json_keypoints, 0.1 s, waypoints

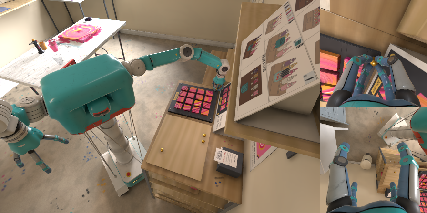R 342 -242 1268, 0 1 -100, 0 100 1, 126, tips 0 -73 123, 72 0 123, 0 72 123, -72 0 123. L 248 815 896, -1 1 -100, -17 99 1, 13, tips 0 13 123, 12 0 123, 0 -13 123, -14 0 123. Base. Camera 775 -26 1781, -55 33 -76, 56 83 -4
{"right": {"points": [343.0, -243.0, 1387.8, 342.4, -314.9, 1267.1, 342.5, -168.9, 1268.5], "thumb": [0.0, -72.6, 123.2], "index": [72.4, 0.0, 123.3], "middle": [0.0, 72.4, 123.3], "ring": [-72.4, 0.0, 123.3]}, "left": {"points": [248.5, 813.9, 1015.5, 245.0, 831.4, 895.7, 250.4, 799.3, 895.3], "thumb": [0.0, 13.2, 122.6], "index": [12.3, 0.0, 122.8], "middle": [0.0, -12.8, 122.9], "ring": [-13.7, 0.0, 122.6]}, "base": [0.0, 0.0, 0.000]}

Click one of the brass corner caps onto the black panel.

{"right": {"points": [343.0, -242.1, 1387.7, 342.9, -315.2, 1267.7, 342.9, -169.1, 1267.7]}, "left": {"points": [249.1, 813.8, 1010.8, 246.7, 825.1, 891.0, 250.0, 805.2, 890.7], "thumb": [0.0, 1.9, 116.2], "index": [-2.2, 1.0, 114.5], "middle": [-2.0, 2.6, 114.0], "ring": [3.3, 1.0, 113.6]}, "base": [-0.2, 0.1, 0.001]}
